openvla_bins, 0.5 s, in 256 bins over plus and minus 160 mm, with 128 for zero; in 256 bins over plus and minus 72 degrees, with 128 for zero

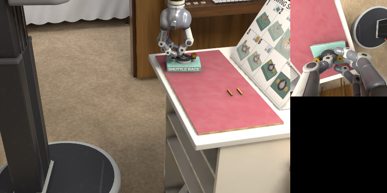R 114 -174 1542, 1 86 51, -98 -10 19, 17, tips 0 -17 175, 30 -4 167, 0 24 177, -30 -4 167. Base. Camera 717, -1 -86 -51

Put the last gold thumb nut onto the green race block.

126 128 126 128 213 179 4 128 128 128 128 128 128 128 128 128 128 128 128 128 128 128
